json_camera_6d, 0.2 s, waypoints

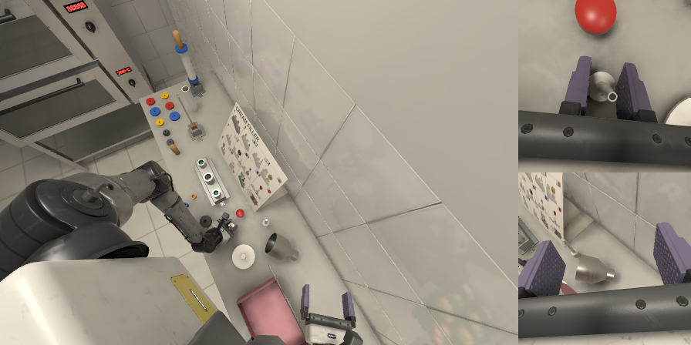R 174 318 537, 16 -73 66, 98 16 -6, 94. L -127 243 949, 49 -17 86, 69 67 -26, 29. Base. Head 45 69. Camera 1010, 0 -36 -93
{"right": {"position": [0.174, 0.318, 0.537], "rotation": [0.061, -0.658, -0.750, 0.984, 0.164, -0.064], "gripper": 0.094}, "left": {"position": [-0.127, 0.243, 0.949], "rotation": [0.530, -0.723, -0.443, 0.695, 0.670, -0.261], "gripper": 0.029}, "base": [0.000, 0.000, 0.000], "head": [0.784, 1.200]}

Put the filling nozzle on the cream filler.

{"right": {"position": [0.174, 0.318, 0.537], "rotation": [0.061, -0.658, -0.750, 0.984, 0.163, -0.064], "gripper": 0.094}, "left": {"position": [-0.127, 0.243, 0.949], "rotation": [0.530, -0.724, -0.442, 0.696, 0.669, -0.260], "gripper": 0.000}, "base": [0.000, 0.000, 0.000], "head": [0.782, 1.200]}
